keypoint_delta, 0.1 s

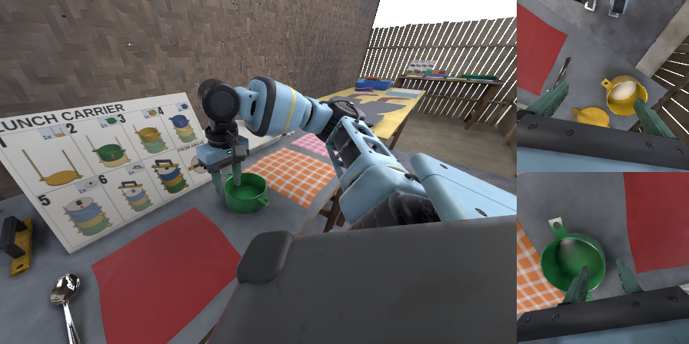R -78 281 351, 0 100 0, -72 0 -69, 45. L -304 192 -59, 0 100 0, -41 0 -91, 110. Base. Head -66 34. Camera 1169, 0 56 83, 100 0 0

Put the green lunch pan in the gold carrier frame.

R499521500489500490511500510
